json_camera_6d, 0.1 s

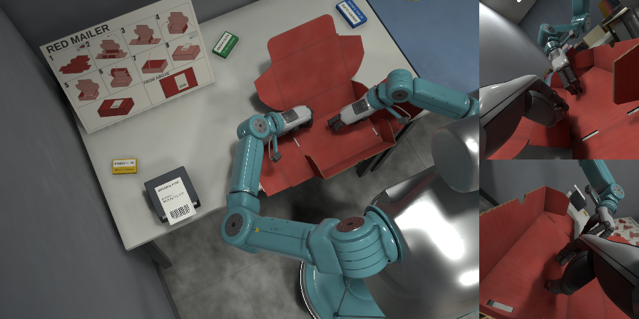R 319 -105 1446, -4 25 97, -96 26 -11, 45, tips 15 17 124, 21 76 125, 4 77 126. L 197 -105 1419, 38 13 92, -76 61 23, 0, tips 14 -43 121, 24 -49 125, 3 -49 125. Base. Camera 2122, 0 -34 -94
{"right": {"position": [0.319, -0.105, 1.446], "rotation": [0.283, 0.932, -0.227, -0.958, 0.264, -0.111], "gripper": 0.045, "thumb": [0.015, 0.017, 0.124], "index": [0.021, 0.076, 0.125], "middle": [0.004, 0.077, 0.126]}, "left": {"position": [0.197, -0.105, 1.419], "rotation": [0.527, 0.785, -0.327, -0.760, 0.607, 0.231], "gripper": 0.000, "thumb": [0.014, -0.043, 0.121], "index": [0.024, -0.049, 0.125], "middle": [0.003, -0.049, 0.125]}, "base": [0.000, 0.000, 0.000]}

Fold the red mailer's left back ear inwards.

{"right": {"position": [0.319, -0.101, 1.456], "rotation": [0.286, 0.930, -0.232, -0.957, 0.263, -0.127], "gripper": 0.030, "thumb": [0.015, 0.024, 0.124], "index": [0.021, 0.076, 0.125], "middle": [0.004, 0.077, 0.126]}, "left": {"position": [0.197, -0.107, 1.423], "rotation": [0.526, 0.785, -0.327, -0.761, 0.606, 0.230], "gripper": 0.000, "thumb": [0.018, -0.074, 0.103], "index": [0.020, -0.028, 0.113], "middle": [0.005, -0.038, 0.119]}, "base": [0.000, 0.000, 0.000]}
